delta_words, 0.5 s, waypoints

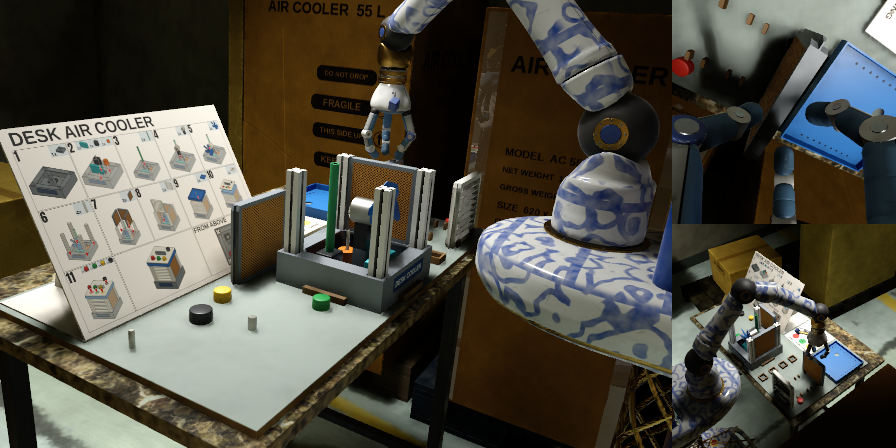R 128 262 1302, 0 100 0, -86 0 52, 40, tips 0 -28 147, 25 14 146, -24 14 146. Base. Camera 437, 2 32 95, 100 -6 0

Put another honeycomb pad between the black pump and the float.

R left 1 down 33 near 1 tipaway 0 close 15t500509500i494497500m507496500
